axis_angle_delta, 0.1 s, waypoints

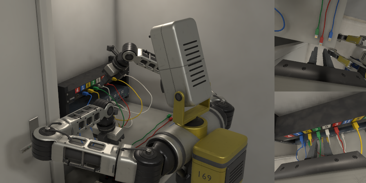R 602 -194 237, 65 7 -76, 10 -99 0, 20. L 365 22 68, 4 -24 -97, -99 -11 -1, 18. Base. Camera -525 983 832, 58 -73 -37, -78 -63 0

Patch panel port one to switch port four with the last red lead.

right position: -5.3 -3.0 1.0; rotation: -0.03 0.04 -1.00 9.0
left position: 0.0 0.0 0.0
base: 0.0 0.0 0.0
